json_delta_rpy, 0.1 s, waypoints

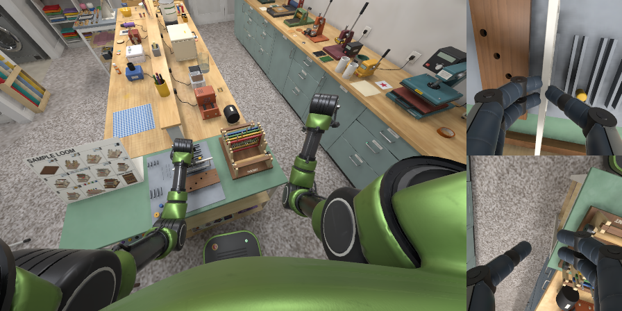R 537 -466 327, 15 -9 -98, -52 84 -15, 30, tips 0 -24 146, 12 23 147, -12 23 147. L 568 145 106, -10 -2 -99, 98 18 -11, 1, tips 0 9 144, 12 -9 146, -12 -9 146. Base. Camera 102 -13 899, 51 -9 -85, -17 -99 0

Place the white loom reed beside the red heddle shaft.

{"right": {"position": {"x": 0.2, "y": 0.0, "z": -0.3}, "rotation": {"roll": 0.2, "pitch": 0.2, "yaw": 0.1}, "grip": 0.23, "thumb": {"thumb_x": 0.0, "thumb_y": 0.1, "thumb_z": 0.2}, "index": {"index_x": 0.0, "index_y": 0.1, "index_z": 0.0}, "middle": {"middle_x": 0.0, "middle_y": 0.1, "middle_z": 0.0}}, "left": {"position": {"x": 4.1, "y": -34.8, "z": 77.2}, "rotation": {"roll": -0.1, "pitch": 0.1, "yaw": 0.0}, "grip": 0.00, "thumb": {"thumb_x": 0.0, "thumb_y": -28.9, "thumb_z": -18.2}, "index": {"index_x": 0.0, "index_y": 22.8, "index_z": -12.1}, "middle": {"middle_x": 0.0, "middle_y": 24.7, "middle_z": -12.8}}, "base": {"forward": 0.1, "left": 0.3, "turn_left": 0.0}}
